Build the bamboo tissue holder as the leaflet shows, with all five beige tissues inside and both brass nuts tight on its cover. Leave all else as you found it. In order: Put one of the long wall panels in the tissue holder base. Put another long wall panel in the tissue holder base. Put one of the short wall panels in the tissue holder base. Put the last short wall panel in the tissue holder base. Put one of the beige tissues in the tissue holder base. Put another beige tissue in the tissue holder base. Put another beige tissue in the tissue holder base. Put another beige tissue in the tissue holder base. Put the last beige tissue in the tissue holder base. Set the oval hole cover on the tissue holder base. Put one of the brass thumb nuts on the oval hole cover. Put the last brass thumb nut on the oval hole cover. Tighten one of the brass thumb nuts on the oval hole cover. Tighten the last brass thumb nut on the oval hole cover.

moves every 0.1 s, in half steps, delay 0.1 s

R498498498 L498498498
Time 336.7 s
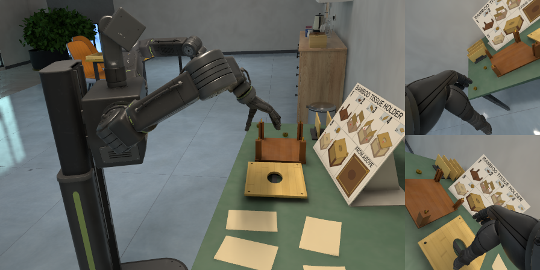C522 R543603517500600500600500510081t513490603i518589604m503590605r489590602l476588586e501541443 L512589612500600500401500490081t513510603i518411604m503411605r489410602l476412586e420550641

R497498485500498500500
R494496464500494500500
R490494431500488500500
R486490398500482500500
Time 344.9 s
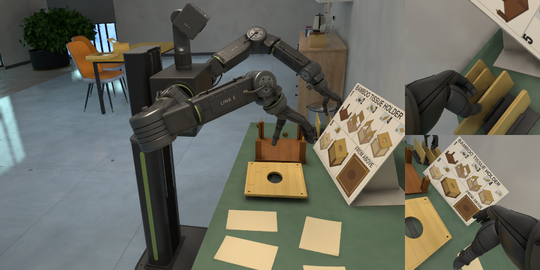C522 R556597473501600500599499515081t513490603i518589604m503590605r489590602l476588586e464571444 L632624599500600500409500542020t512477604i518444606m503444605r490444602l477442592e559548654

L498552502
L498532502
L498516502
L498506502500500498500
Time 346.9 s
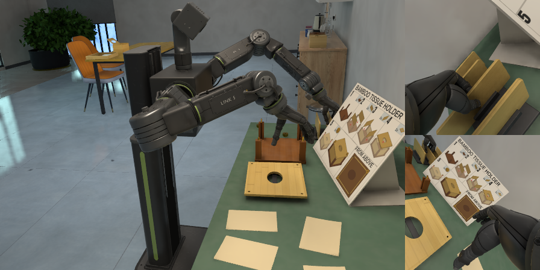C522 R556597473501600500599499515081t513490603i518589604m503590605r489590602l476588586e464571444 L632633599500600500409501541002t513469604i517454606m503456604r490459603l477460591e562551651

hold
L498480500
L498458500
L498428500
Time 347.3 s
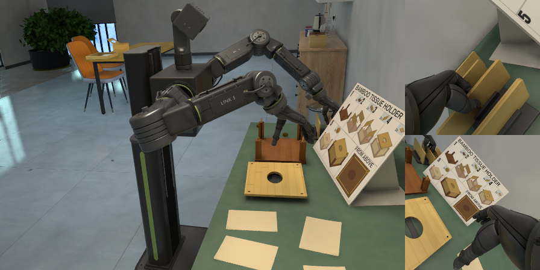C522 R556597473501600500599499515081t513490603i518589604m503590605r489590602l476588586e464571444 L632633599500600500409500541002t513470604i519455606m503456604r489460602l477460591e562550652

L498402502
L498386502
L498380502
L498378502
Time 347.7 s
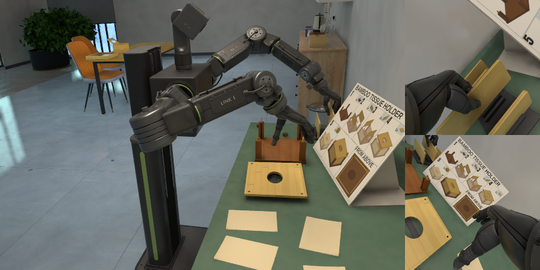C522 R556597473501600500599499515081t513490603i518589604m503590605r489590602l476588586e464571444 L632620599501600500409501541002t513470604i519455606m503456604r489460602l477460591e558546654

L498380502
L498394500t499487496m500501500
L496416499
L496446501
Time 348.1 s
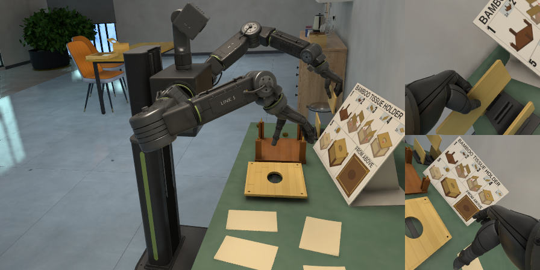C522 R556597473501600500599499515081t513490603i518589604m503590605r489590602l476588586e464571444 L632600599501600500409501541002t513470605i519455606m503456605r489460602l477460591e554541657

L498470502
hold
hold
hold
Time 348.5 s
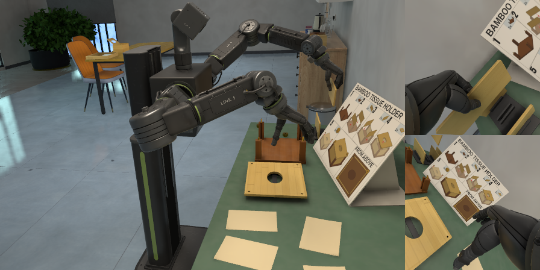C522 R556597473501600500599499515081t513490603i518589604m503590605r489590602l476588586e464571444 L632595599500600500409500541002t513470605i519455606m503456605r489460602l477460591e553540657

hold
B498503496
B492513483
B484527466
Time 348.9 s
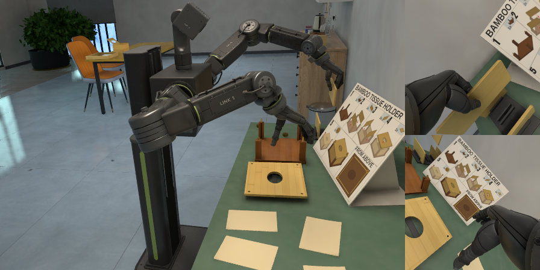C522 R555597472500600501599499514081t513490603i518589604m503590605r489590602l476588586e464571445 L632595598500600500409500542002t513470605i519455606m503456605r489460602l477460591e553540657

B477539452
B473545444
B472547442
B474543446
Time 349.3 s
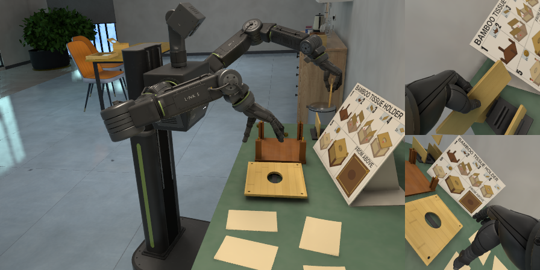C522 R534596481501600500600499499081t513490603i518589604m503590605r489590602l476588586e442571463 L628595594501600499416501555002t513470605i519455606m503456605r489460602l477460591e558540662

B480533457
B488520474
hold
hold
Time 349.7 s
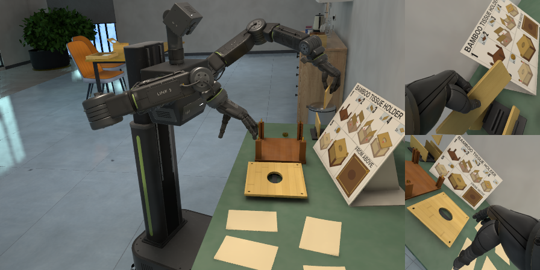C522 R520596488501600500599499488081t513490603i518589604m503590605r489590602l476588586e424571484 L625595590500600499423501564002t513470605i519455606m503456605r489460602l477460591e564540665

hold
hold
hold
hold
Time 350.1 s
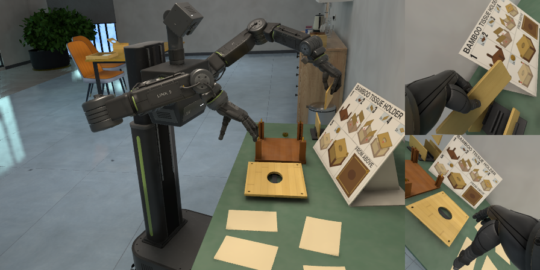C522 R520597487501600500599499489081t513490603i518589604m503590605r489590602l476588586e424571483 L625595589500600500423500563002t513470605i519455606m503456605r489460602l477460591e564540665

hold
hold
hold
Lt498487495i498510496r501503499
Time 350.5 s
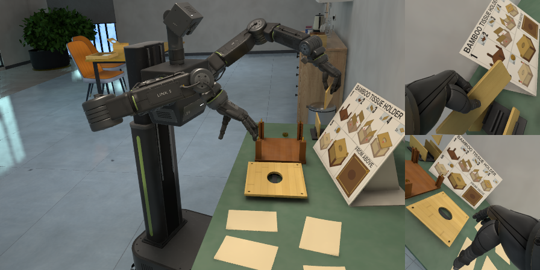C522 R520597487501600500599499489081t513490603i518589604m503590605r489590602l476588586e424571483 L625595589500600500423500563002t513470605i519455606m503456605r489460602l477460591e564540665

hold
hold
B499501497
B495504486
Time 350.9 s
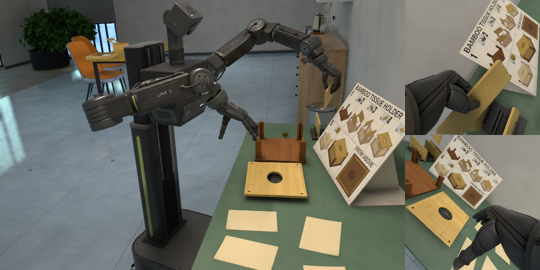C522 R520597487501600500599499489081t513490603i518589604m503590605r489590602l476588586e424571483 L625595589500600500423501563002t512470605i517455606m503456605r489459603l477460591e564540665

B490509468
B485514452
B482517441
B481517438
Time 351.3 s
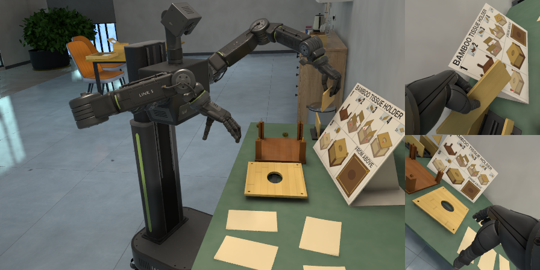C522 R504597487501600500598499478081t513490603i518589604m503590605r489590602l476588586e411571492 L620595578500600500430500571002t512470605i517455606m503456605r489459603l477460591e567540662

B482516442
B485514453
B490509469
B496503487
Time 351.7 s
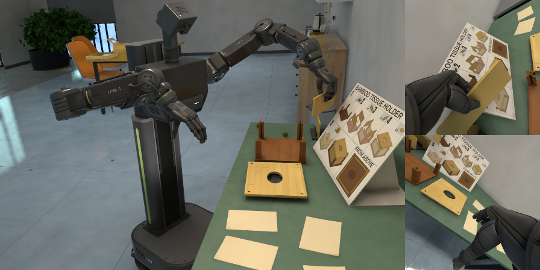C522 R482597491501600500593499463081t513490603i518589604m503590605r489590602l476588586e390571511 L610595563500600500442501581002t512470605i517455606m503456605r489459603l477460591e571540652

hold
hold
hold
hold
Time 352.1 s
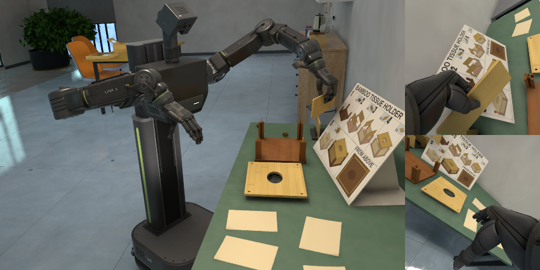C522 R480597491501600500593500462081t513490603i518589604m503590605r489590602l476588586e387571514 L610595561500600500443500582002t512470605i517455606m503456605r489459603l477460591e572540651

hold
hold
hold
L488504500500492500500
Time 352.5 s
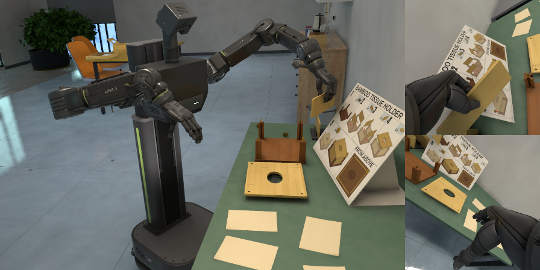C522 R480597491501600500593499462081t513490603i518589604m503590605r489590602l476588586e387571514 L610595561500600499443501582002t512470605i517455606m503456605r489459603l477460591e571540651

L476508500502484500500e493490493
L460516499502472498500e488482486
L446522496504462499500e487480479
L436526495505456497500e485480471
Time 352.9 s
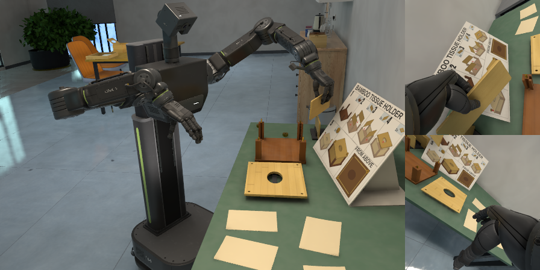C522 R480597491501600500593499462081t513490603i518589604m503590605r489590602l476588586e387571514 L606597561500600500435500576002t512470605i517455606m503456605r489459603l477460591e571538650

L434528494505452497500e488484463
L432528494505450497500e489490457
L434530494503452496500e496500455
L446538496502460498500e503514458
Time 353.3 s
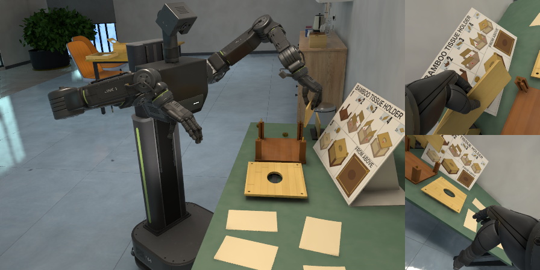C522 R480597491501600500593499462081t513490603i518589604m503590605r489590602l476588586e387571514 L594602560501600504416499555002t512470605i517455606m503456605r489459603l477460591e568535644

L458546499500470498500e513526464
L474546499500482500500e517532475
L486540501500490500500e517532483
L495528503e514526490
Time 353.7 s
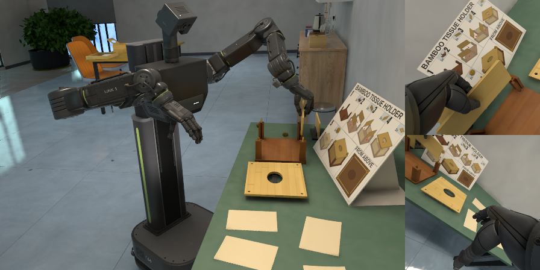C522 R480597491501600500593499462081t513490603i518589604m503590605r489590602l476588586e387571514 L589608559502600504410499544002t512470605i517455606m503456605r489459603l477460591e570538640

hold
hold
hold
hold
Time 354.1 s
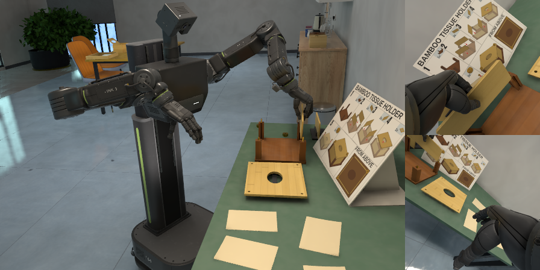C522 R480597491501600500593499462081t513490603i518589604m503590605r489590602l476588586e387571514 L589611559501600504410499543002t512470605i517455606m503456605r489459603l477460591e571541639

Lt500487496i500509497r501504498
hold
L499500504498498498500
L501500506497496495500
L501502508497494493500
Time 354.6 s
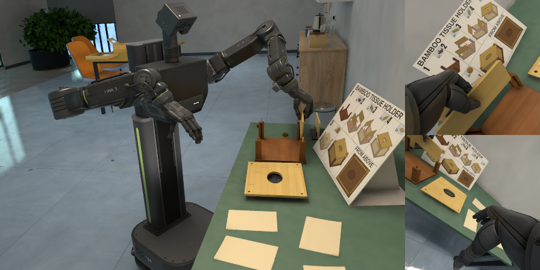C522 R480597491501600500593499462081t513490603i518589604m503590605r489590602l476588586e387571514 L589611559502600504409500542002t512470605i518455606m503456605r489460603l477460591e571541639

L502502511497494493500
hold
L501504506499498496500
L499506504
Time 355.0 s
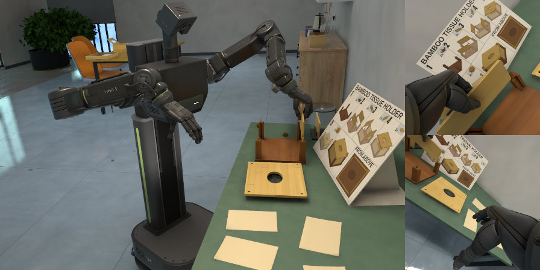C522 R480597491501600500593499462081t513490603i518589604m503590605r489590602l476588586e387571514 L589611560505600503408503540002t512470605i518455606m503456605r489460603l477460591e571541640

L500510502
L498510502
L498510500
L498510500498500502500
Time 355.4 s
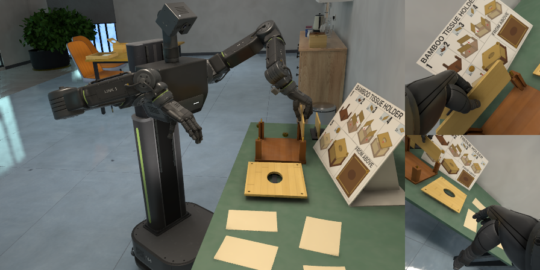C522 R480597491501600500593499462081t513490603i518589604m503590605r489590602l476588586e387571514 L590613560506600503408504540002t512470605i518455606m503456605r489460603l477460591e571541639

L500510500496500501500
L499510504494500501500
L501510506494500501500
L499508506
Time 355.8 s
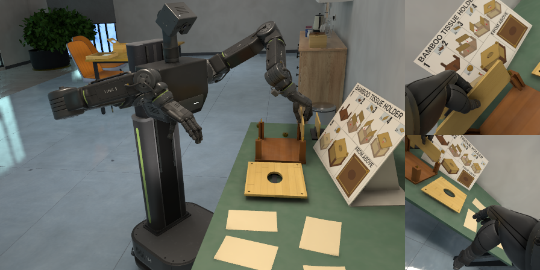C522 R480597491501600500593499462081t513490603i518589604m503590605r489590602l476588586e387571514 L590615560505600501408504540002t512470605i518455606m503456605r489460603l477460591e572542639

hold
L500502502
hold
hold
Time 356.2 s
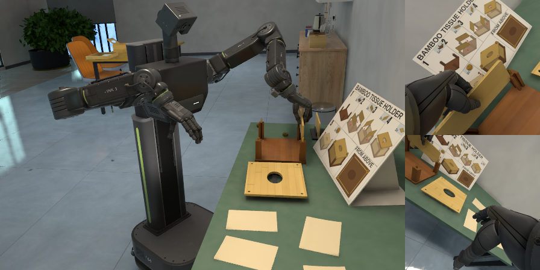C522 R480597491501600500593499462081t513490603i518589604m503590605r489590602l476588586e387571514 L589616560505600500408505540002t512470605i518455606m503456605r489460603l477460591e572543640

L501514504495500503500
L501530508493500505500
L501554508493502505500
L501572506
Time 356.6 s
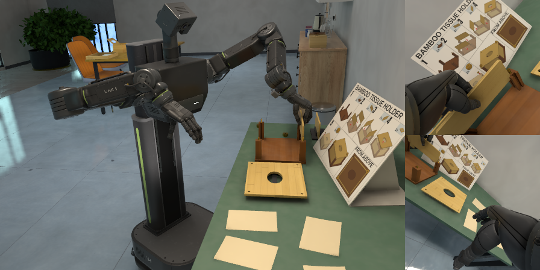C522 R480597491501600500593499462081t513490603i518589604m503590605r489590602l476588586e387571514 L590618560504600498408504539002t512470605i518455606m503456605r489460603l477460591e573544640

L499574504
L500564502
L500546502
L499528504t499490497i499507497r501503499
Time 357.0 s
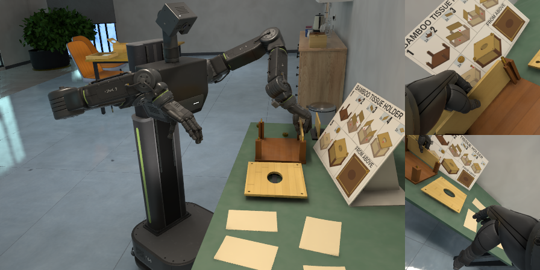C522 R480597491501600500593499462081t513490603i518589604m503590605r489590602l476588586e387571514 L590628561503600496408504540002t512470605i518455606m503456605r489460603l477460591e575549638

L499514504t500497499i500502499r500501500
Lt500501500i500499500m500499500r500499500l500499500
Lt500501500i500499500m500498500r500499500l500498500
Lt500502500i500498500m500497500r500497500l500497500
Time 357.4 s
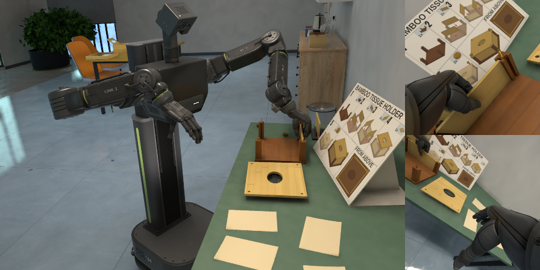C522 R480597491501600500593499462081t513490603i518589604m503590605r489590602l476588586e387571514 L590632561503600496409504540003t513471605i518454606m503456605r489459603l477460591e576551637

Lt500502500i500498500m500497500r500497500l500497500
Lt500505499i500493499m500494500r500493500l500493500
Li500493499m500494500r501491500l499490500
Lt500501499i500495499r501493499
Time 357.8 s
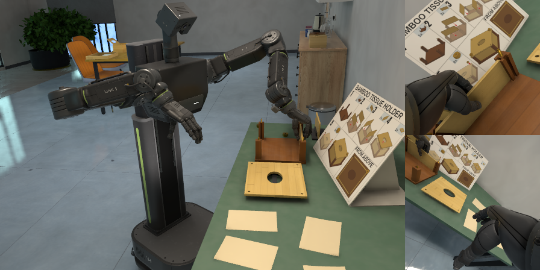C522 R480597491501600500593499462081t513490603i518589604m503590605r489590602l476588586e387571514 L590632561503600496409504540010t512473605i518451606m503452605r489455603l477456591e576551637

Li500499500r500494499l500493501
Lt500499500
hold
Ll500499500
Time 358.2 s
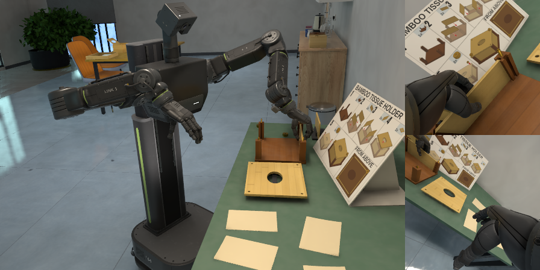C522 R480597491501600500593499462081t513490603i518589604m503590605r489590602l476588586e387571514 L590632561503600496409504540015t512475604i518446606m503447605r490447602l477446592e576551637

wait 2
L500480502t500502501i500498500m500497501r500498500l500497500
L500460502
L500428502t500502500i500498500
L500404502m500499500
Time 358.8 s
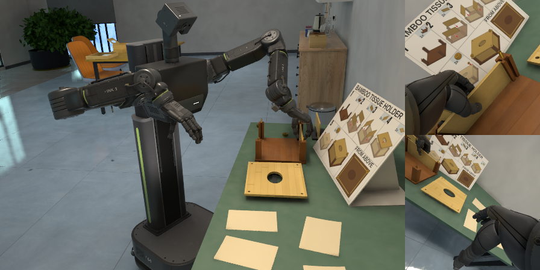C522 R480597491501600500593499462081t513490603i518589604m503590605r489590602l476588586e387571514 L590630561503600496408504540018t512476605i518446606m503445606r489445602l477443592e575550638

L500388502
L500384502
L498396502e483466525
L497416504
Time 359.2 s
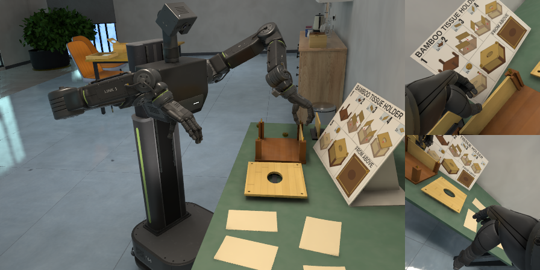C522 R480597491501600500593499462081t513490603i518589604m503590605r489590602l476588586e387571514 L590615561503600496408504540020t512477604i518445606m503444606r489444602l477442592e573542643

L499446504
hold
hold
L500496502
